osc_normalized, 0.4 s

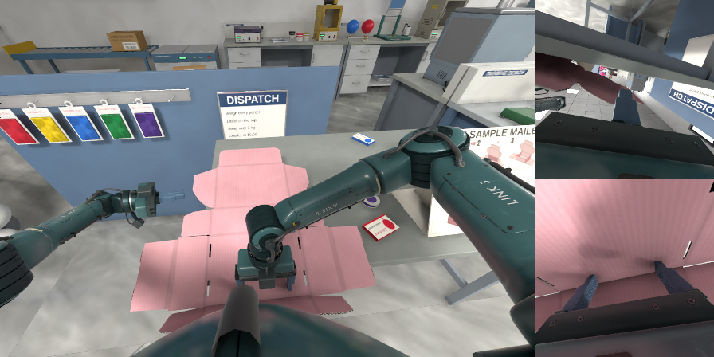R 291 -24 810, -13 1 -99, -2 -100 0, 100. L 592 229 836, 27 -95 -19, 96 27 0, 0. Base. Head -6 42. Camera 112 -9 1317, 74 -8 -67, -11 -99 0

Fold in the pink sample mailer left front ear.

[0.000, 0.000, 0.000, 0.000, 0.000, 0.000, -0.82, 0.018, -0.385, -0.024, -0.052, -0.007, -0.125, 1.00, 0.000, 0.000, 0.000, 0.000, 0.000]
